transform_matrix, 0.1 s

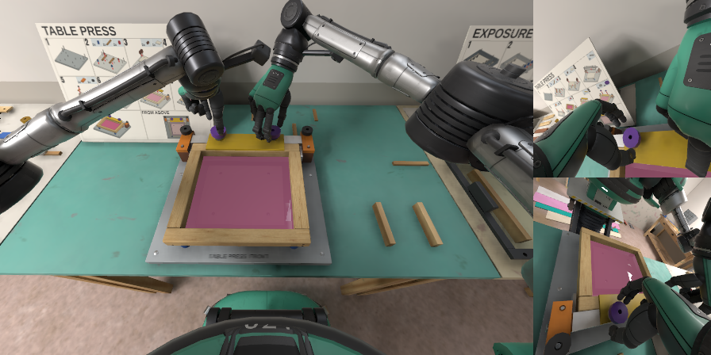R 528 -16 107, 0 0 -100, -81 59 0, 46, tips 15 16 124, 24 77 125, 7 78 125, -10 41 66, -21 39 59. L 527 123 132, 0 0 -100, -90 -43 0, 48, tips 15 -15 125, 23 -79 125, 6 -79 125, -10 -40 66, -21 -39 60. Base. Head 0 46. Camera 143 0 442, 58 0 -82, 0 -100 0
right matrix: -0.589 -0.808 0.002 0.528 -0.808 0.589 -0.002 -0.016 0.001 -0.003 -1.000 0.107; gripper: 0.046; thumb: 0.015 0.016 0.124; index: 0.024 0.077 0.125; middle: 0.007 0.078 0.125; ring: -0.010 0.041 0.066; little: -0.021 0.039 0.059
left matrix: 0.427 -0.904 0.002 0.527 -0.904 -0.427 -0.001 0.123 0.002 -0.002 -1.000 0.132; gripper: 0.048; thumb: 0.015 -0.015 0.125; index: 0.023 -0.079 0.125; middle: 0.006 -0.079 0.125; ring: -0.010 -0.040 0.066; little: -0.021 -0.039 0.060
base: 0.000 0.000 0.000
head: 0.001 0.808

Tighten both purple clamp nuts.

right matrix: -0.589 -0.808 0.002 0.529 -0.808 0.589 -0.002 -0.017 0.001 -0.003 -1.000 0.106; thumb: 0.014 0.016 0.124; index: 0.024 0.078 0.125
